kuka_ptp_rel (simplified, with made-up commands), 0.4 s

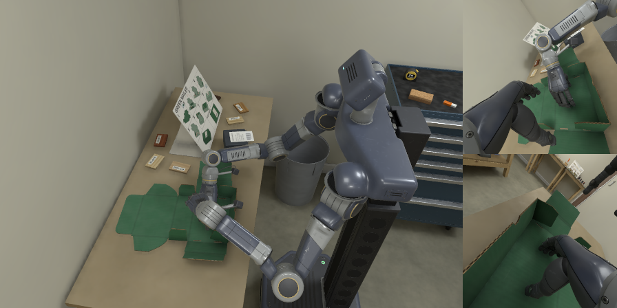R joints 10 40 -41 64 59 -80 -68, 501 -3 16, 1 1 -100, -4 100 1, 81, tips 15 -2 124, 21 94 126, 5 94 124, -13 96 122, -28 96 106. L joints 46 49 -57 92 75 -78 -38, 514 129 175, 9 -17 -98, -44 88 -19, 94, tips 15 7 124, 21 -101 125, 4 -102 125, -13 -103 122, -28 -94 107. Torso joints 598. Base. Camera 350 957 1241, 6 -73 -68, -99 -10 2

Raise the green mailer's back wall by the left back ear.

R: PTP_REL {A1 0.02, A2 -0.02, A3 -0.01, A4 0.09, A5 -0.02, A6 -0.03, A7 0.05}
R: GRIP(79.3)
L: PTP_REL {A1 -8.06, A2 7.34, A3 0.21, A4 -14.55, A5 4.71, A6 -1.73, A7 -14.33}
L: GRIP(51.5)
L: SET_thumb({thumb_x 0.3, thumb_y -16.4, thumb_z 0.2})
L: SET_index({index_x 0.1, index_y 14.6, index_z 0.0})
L: SET_middle({middle_x 0.1, middle_y 13.8, middle_z -0.1})
L: SET_ring({ring_x 0.2, ring_y 14.4, ring_z -0.2})
L: SET_little({little_x 0.2, little_y 10.7, little_z -0.2})
